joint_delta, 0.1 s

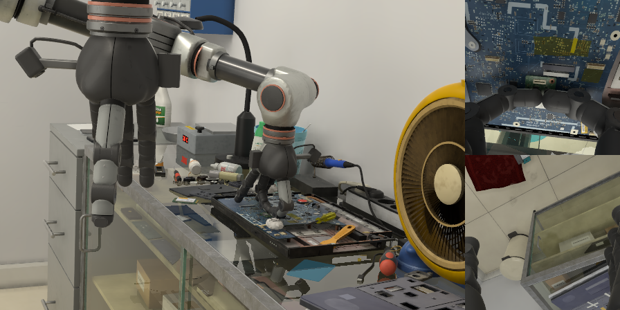R joints -20 112 12 118 105 -73 -58, 465 -517 228, 0 0 -100, 0 100 0, 126, tips 0 -75 145, 23 74 147, 0 74 147, -23 74 147. L joints 72 19 -84 51 -106 82 -34, 667 170 15, -2 6 -100, 41 -91 -6, 0, tips 0 9 124, 23 -98 133, 0 -8 126, -23 -99 133. Torso joints 686. Base. Camera 564 -1242 411, 2 98 -20, 100 0 6

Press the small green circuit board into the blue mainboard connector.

R491506507495505502499500 L491495497483498493491502t500502505i500504503m500499503r500501501 T499 B500500500
